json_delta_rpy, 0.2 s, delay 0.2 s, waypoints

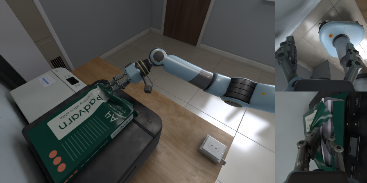R 690 -556 1071, 86 31 -40, -31 -31 -90, 3. L 283 241 759, 0 0 -100, 0 -100 0, 104. Camera 586 -201 1471, -1 -65 -76, -100 6 -4

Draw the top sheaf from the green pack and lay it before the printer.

{"right": {"position": {"x": -6.1, "y": -8.0, "z": -0.1}, "rotation": {"roll": 0.2, "pitch": -0.8, "yaw": 0.2}, "grip": 0.00}, "left": {"position": {"x": -0.3, "y": -0.5, "z": 0.3}}}
